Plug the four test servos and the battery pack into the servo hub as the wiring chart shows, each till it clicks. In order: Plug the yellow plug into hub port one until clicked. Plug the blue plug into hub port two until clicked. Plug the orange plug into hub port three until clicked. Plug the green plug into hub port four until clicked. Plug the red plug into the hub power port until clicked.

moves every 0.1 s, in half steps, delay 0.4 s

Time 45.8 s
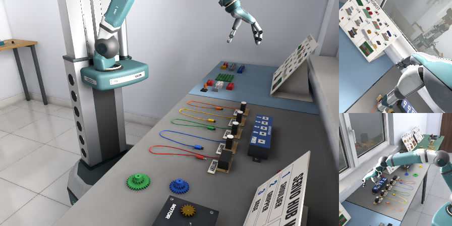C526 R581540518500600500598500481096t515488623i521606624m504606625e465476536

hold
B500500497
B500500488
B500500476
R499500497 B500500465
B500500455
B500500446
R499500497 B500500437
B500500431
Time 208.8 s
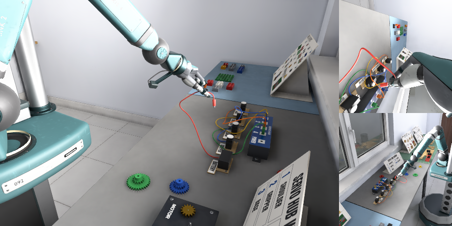C526 R532571441570570482526499597000t513541626i517549625m506545562e434474386

R483518559501490501500
R484516560500490500500
R486520556500490500500
R488522549501492499500
R491524541501494499500
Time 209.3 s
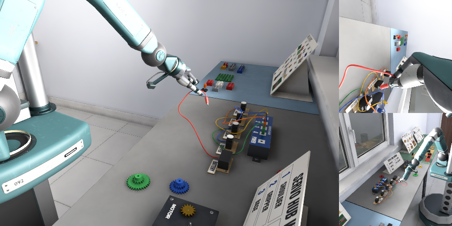C526 R528575457571570489515499599000t513541626i517549625m506545562e437477393

R494526532500496500500
R496528525500496500500
R499528520
R501528516
R504528513
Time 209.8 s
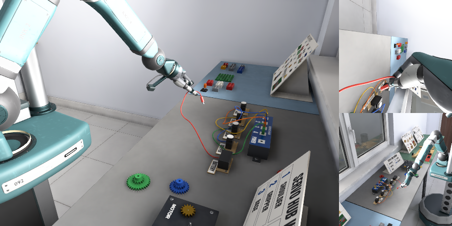C526 R525581470572569495508499600000t513541626i517549625m506545562e440481400

R504528510500498500500
R502524509
R501518507
R500510503
hold
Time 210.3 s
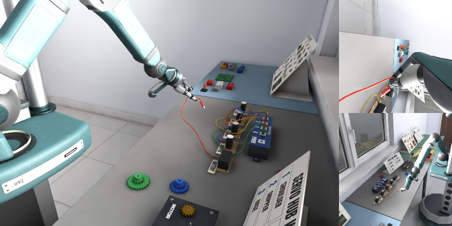C526 R526589474572570496506499600000t513541626i517549625m506545562e444486405

hold
hold
R500500500
hold
hold
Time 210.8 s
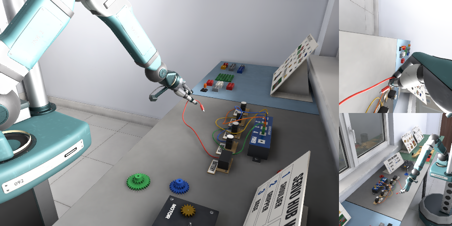C526 R526593475572569496506499600000t513541626i517549625m506545562e446489407

hold
R500504500
R500510500
R500516500
R500520500
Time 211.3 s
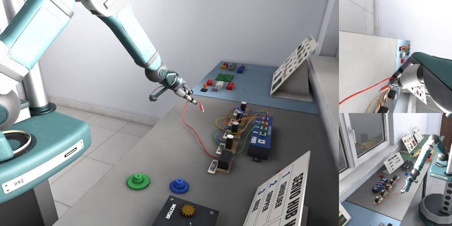C526 R526593475572569496506499600000t513541626i517549625m506545562e446489408

R500520500
R500518500
R500514500
R501510499
R500508497
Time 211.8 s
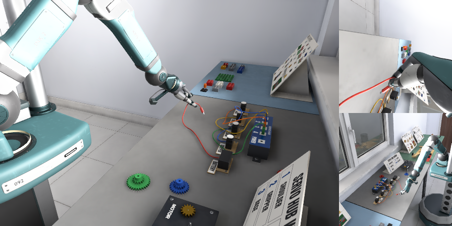C526 R526596476572569496506499600000t513541626i517549625m506545562e448490409

R500506497
R502504496500502500500
R505500493
R505498493
R505498493500502500500
